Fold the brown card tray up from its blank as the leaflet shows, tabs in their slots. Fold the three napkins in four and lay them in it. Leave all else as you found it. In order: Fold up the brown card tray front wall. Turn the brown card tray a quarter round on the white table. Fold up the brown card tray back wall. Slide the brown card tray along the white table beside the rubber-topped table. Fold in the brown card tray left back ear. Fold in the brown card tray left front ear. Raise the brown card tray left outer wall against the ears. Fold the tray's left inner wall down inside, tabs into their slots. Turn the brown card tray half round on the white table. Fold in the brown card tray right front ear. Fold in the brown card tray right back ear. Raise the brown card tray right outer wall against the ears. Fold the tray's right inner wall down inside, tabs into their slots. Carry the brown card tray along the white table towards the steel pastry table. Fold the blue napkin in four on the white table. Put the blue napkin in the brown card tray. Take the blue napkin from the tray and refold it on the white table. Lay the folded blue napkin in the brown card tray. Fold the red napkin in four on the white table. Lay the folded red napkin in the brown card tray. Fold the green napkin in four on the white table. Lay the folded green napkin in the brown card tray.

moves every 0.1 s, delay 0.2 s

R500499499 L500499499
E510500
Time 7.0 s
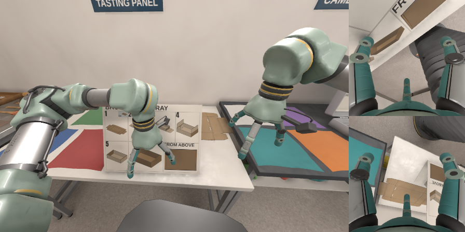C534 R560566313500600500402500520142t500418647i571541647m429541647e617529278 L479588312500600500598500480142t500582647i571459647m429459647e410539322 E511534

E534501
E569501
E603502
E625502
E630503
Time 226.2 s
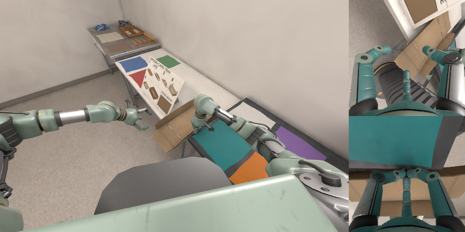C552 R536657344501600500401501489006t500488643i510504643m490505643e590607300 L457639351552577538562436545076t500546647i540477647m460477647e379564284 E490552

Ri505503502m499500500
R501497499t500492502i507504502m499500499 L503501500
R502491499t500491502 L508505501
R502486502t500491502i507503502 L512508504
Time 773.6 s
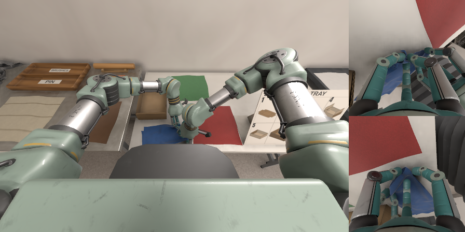C557 R517649310497600501423498436025t500479646i518510646m482510647e575551322 L508646327520586454595471488003t500509647i509494647m493494647e438571322 E500557

R500500498t500504500i496498500m505498500
Rt500504500i496498500m505498500
R500501498t500505500i496498500m505498500
Rt500505500i496498500m501500499
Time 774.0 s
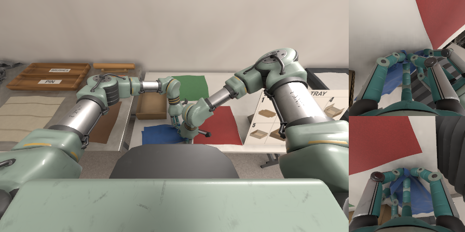C557 R517649310496600502423498436016t500484646i514508646m486507647e576551322 L509646326520586454595471488003t500509647i509494647m493494647e438571322 E500557

Rt500506500i495497500m501500499
Rt500506499
R500501498t500507499i495496499
Rt500501499i494496499
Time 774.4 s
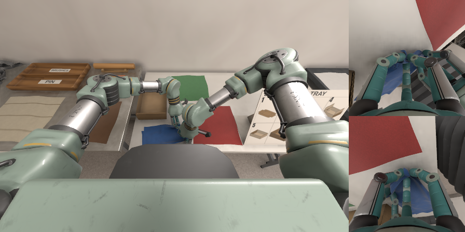C557 R517648310496600502423498436012t500488647i512507647m486507647e576551322 L509646326520586454595471488003t500509647i509494647m493494647e438571322 E500557

hold
Ri495496499
Ri495496499
Ri494496499
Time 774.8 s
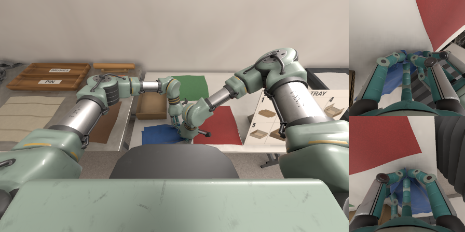C557 R517648310496600501423498436007t500490647i507505647m486507647e575551322 L508646327520586454595471488003t500509647i509494647m493494647e438571322 E500557

Rt500504498i495497497m505499498
Rt500509496i490494493m511495495
Rt500514493i484490488m517492490
Rt500514493i483489488m518492490
R500500498m516493491
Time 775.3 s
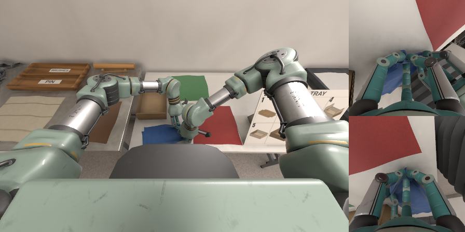C557 R517649310497600501423498436004t500490647i505504647m488505646e575551322 L508646327520586454595471488003t500509647i509494647m493494647e438571322 E500557

hold
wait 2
R499491500500497499500 L497491500500496500500
R497482502501495499500 L495482501501493500500
R495473504502492499500t500513493 L492475502501491500500
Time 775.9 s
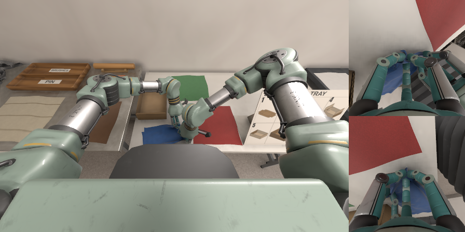C557 R517649310496600502423498436003t500490647i505505647m489504645e575551322 L508646326520586454595471488003t500509647i509494647m493494647e438571322 E500557

R494470504502491499500 L490472502501490500500
R494469505503489498500 L489472503501489500500
R493468507503488498500 L488471504501487500500
R493468508504487498500 L487471504501485500500
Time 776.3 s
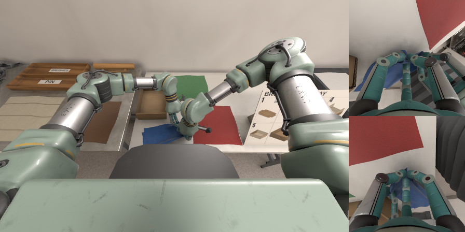C557 R516641311497600503428500430002t500491647i505505647m489504645e574544323 L506639327525587457596471498003t500509647i509494647m493494647e432568322 E500557

R492467509503487498500 L486470504501484500500
R492467509504486498500 L486470504501484500500
R491467509504486498500 L486470504501484500500
R491468509504486498500 L487470504501485500500
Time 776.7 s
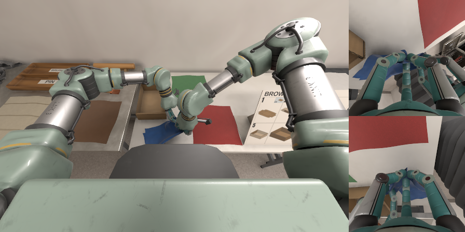C557 R513630315499600507439505421002t500491647i505505647m490504645e571534322 L502630329531587463595471513003t500509647i509494647m493494647e423563321 E500557

R491467509504486498500 L487470504501485500500
R492467510504487498500 L487470504500485501500
R493467511504486498500 L487470505500484501500
R493467513504485498500 L488469507501482500500
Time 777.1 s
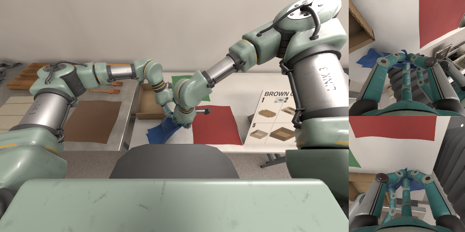C557 R511620318500599511453510412002t500491646i505505647m490504645e569525321 L498620331537588470591471529003t500509647i509494647m493494647e414559319 E500557

R494468516504482497500 L489470508501480500500
R494467518505481497500 L490470510502478500500
R495468520506480497500 L490470511501477500500
R495467520506480497500 L491470511501477501500
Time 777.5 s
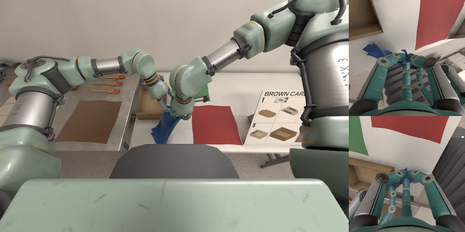C557 R508610323500599516470515406002t500491646i505505647m490504645e569517319 L494611334542588479583471547003t500509647i509494647m493494647e407554317 E500557

R496468520506480497500 L491469511502477500500
R495467521505480497500 L491470510502478501500
R496468521505480498500 L491470511502477500500
R496468521505480498500 L492471511501477500500
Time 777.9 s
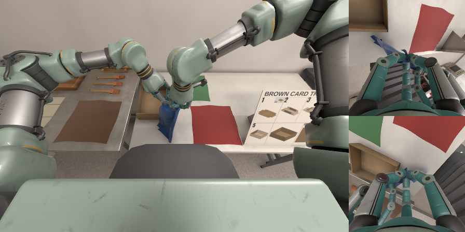C557 R507599330499598522493522403002t500491646i505505647m490504645e570511317 L491601339546589492568471567003t500509647i509494647m493494647e401549314 E500557

R497470521506480498500 L493472512501477500500
R497471522506480497500 L495474512502477501500
R498474522506480497500 L496475513502477501500
R499476523506480497500 L498477513502477501500
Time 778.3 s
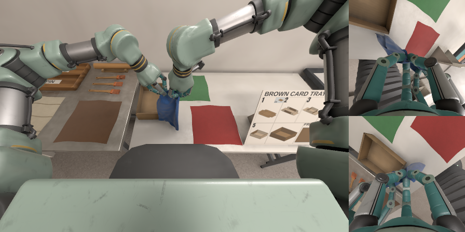C557 R505590337497596526513526404002t500491646i505505647m490504645e573509315 L489593343546589504551470580003t500509647i509494647m493494647e397544312 E500557

R500478523506480497500 L498478514502477500500
R500479524506480497500 L500480513502478500500
R500479524506480497500 L500480514502477500500
R500479524506480498500 L500480513501477501500
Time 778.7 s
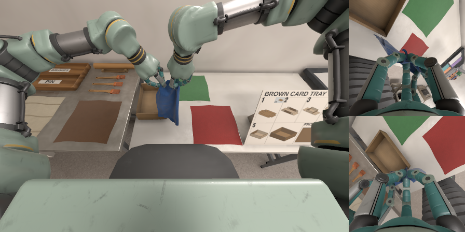C557 R504581346493595532537532413002t500491646i505505647m490504645e575509314 L487585349542589519526468591003t500509647i509494647m493494647e397539312 E500557

R500479524506480498500 L500479514501477501500
R500479524505480498500 L500479514502477501500
R500480523505481497500 L500480513502478500500
R501486516504486498500 L500486509502484500500
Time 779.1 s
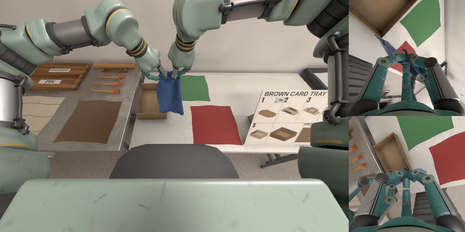C557 R504575354488593536557536426002t500491646i505505647m490504645e578511314 L487579354535589530502467594003t500509647i509494647m493494647e400534313 E500557

R501492508 L500492504
hold
hold
R500498498
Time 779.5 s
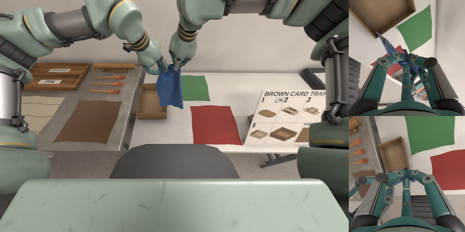C557 R504571360485592537568537437002t500491646i505505647m490504645e579514315 L486575357529588538486465593003t500509647i509494647m493494647e403530314 E500557

hold
hold
hold
L502499499
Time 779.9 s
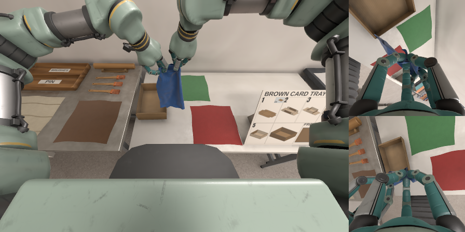C557 R504571360484591537568537437002t500491646i505505647m490504645e580514315 L486575357529588538486465593003t500509647i509494647m493494647e403530314 E500557

R500498498
hold
hold
hold
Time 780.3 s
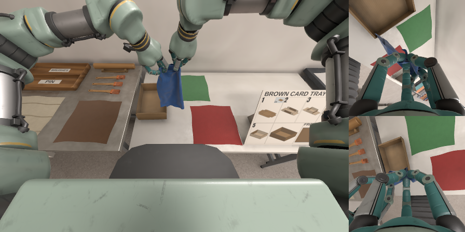C557 R504571360484591537568537437002t500491646i505505647m490504645e580514315 L487575357529588538486465593003t500509647i509494647m493494647e403530314 E500557

hold
hold
hold
hold
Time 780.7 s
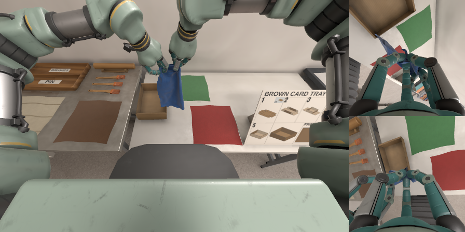C557 R504570360484591537568537437002t500491646i505505647m490504645e580513315 L487575357529588538486465593003t500509647i509494647m493494647e403530314 E500557

hold
hold
hold
hold
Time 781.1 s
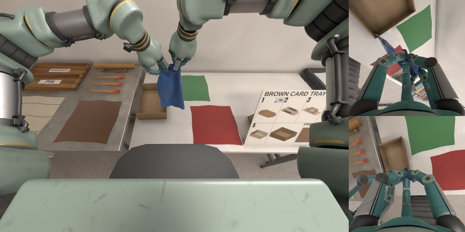C557 R504570360484591537568537437002t500491646i505505647m490504645e580513315 L487575357529588538486465593003t500509647i509494647m493494647e403530314 E500557

hold
hold
hold
hold
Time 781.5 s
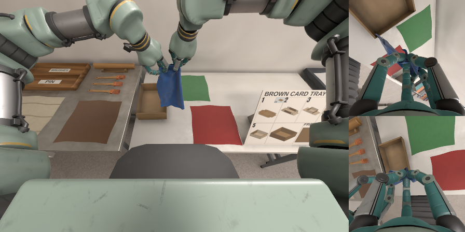C557 R504570360484591537568537437002t500491646i505505647m490504645e580513315 L487575357529588538486465593003t500509647i509494647m493494647e403530314 E500557

hold
hold
hold
hold
hold
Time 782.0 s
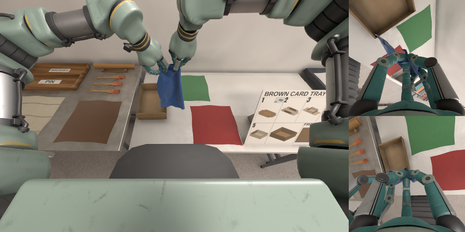C557 R504570360484591537568537437002t500491646i505505647m490504645e580513315 L487575357529588538486465593003t500509647i509494647m493494647e403530314 E500557

B500508500
B500521500
L498499498 B500537500
B500548501
B500553501
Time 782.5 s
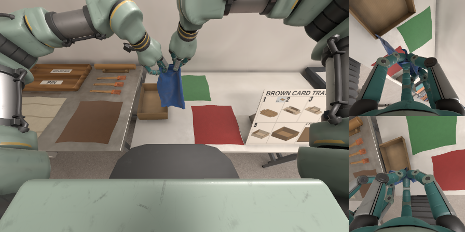C557 R503570360484591537568538437002t500491646i505505647m490504645e578513315 L486575357528588538486465593003t500509647i509494647m493494647e402530314 E500557

R495498499500500499500 B500549501
B500538500
B500521500
hold
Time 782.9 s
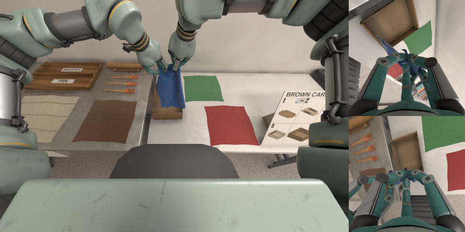C557 R504570360485592537568537437002t500491646i505505647m490504645e581513315 L486575357530588538485465593003t500509647i509494647m493494647e404530314 E500557

hold
hold
R497499498
hold
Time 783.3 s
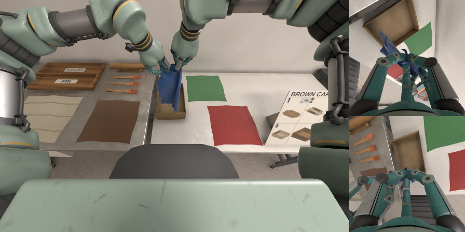C557 R505570360484591537568537437002t500491646i505505647m490504645e580514314 L488575357528588538486465593003t500509647i509494647m493494647e404530315 E500557

hold
hold
hold
hold
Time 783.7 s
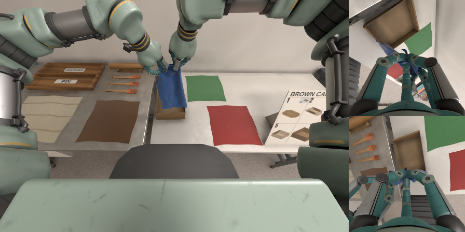C557 R504570360485592537568537437002t500491646i505505647m490504645e580513315 L487575357529588538486465593003t500509647i509494647m493494647e404530314 E500557

hold
hold
hold
hold
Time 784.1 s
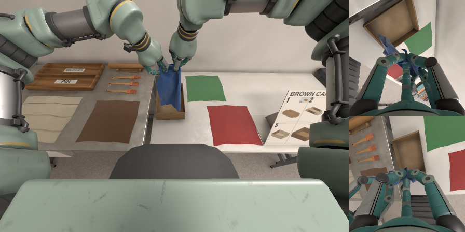C557 R504570360485592537568537437002t500491646i505505647m490504645e579513315 L487575357529588538486465593003t500509647i509494647m493494647e403530314 E500557

hold
hold
hold
hold
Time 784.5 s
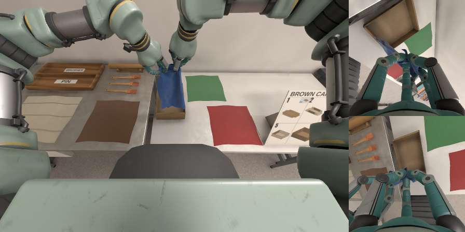C557 R504570360485592537568537437002t500491646i505505647m490504645e580513315 L487575357529588538486465593003t500509647i509494647m493494647e403530314 E500557

hold
hold
hold
hold
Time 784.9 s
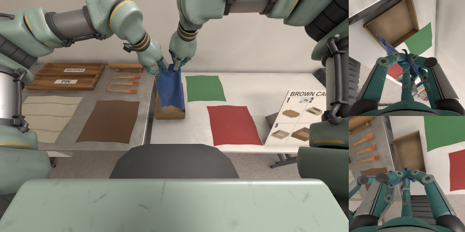C557 R504570360485592537568537437002t500491646i505505647m490504645e579513315 L487575357529588538486465593003t500509647i509494647m493494647e403530314 E500557

R500500510501500500500 L500500510501500500500
R500502521503501500500 L499501522502499500500
R499503531504501500500 L498503533503499500500
R499504535504501500500 L497504536504499500500
